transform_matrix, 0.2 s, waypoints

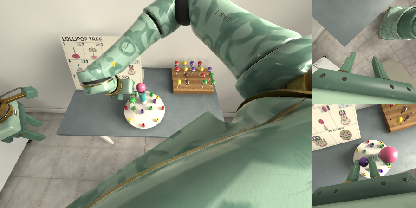R 429 -109 212, 29 -39 -87, -63 -77 13, 25. L 432 220 233, 0 0 -100, -100 -2 0, 48. Base. Head -33 60. Camera 103 -37 637, 42 -28 -86, -55 -83 0
right matrix: 0.723 -0.626 0.291 0.429 -0.510 -0.768 -0.387 -0.109 0.466 0.132 -0.875 0.212; gripper: 0.025
left matrix: 0.021 -1.000 -0.001 0.432 -1.000 -0.021 -0.003 0.220 0.003 0.001 -1.000 0.233; gripper: 0.048
base: 0.000 0.000 0.000
head: -0.583 1.040

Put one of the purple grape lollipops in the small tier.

right matrix: 0.718 -0.628 0.302 0.426 -0.513 -0.770 -0.380 -0.110 0.471 0.118 -0.874 0.202; gripper: 0.000
left matrix: 0.021 -1.000 -0.001 0.432 -1.000 -0.021 -0.003 0.219 0.003 0.001 -1.000 0.233
head: -0.580 1.041
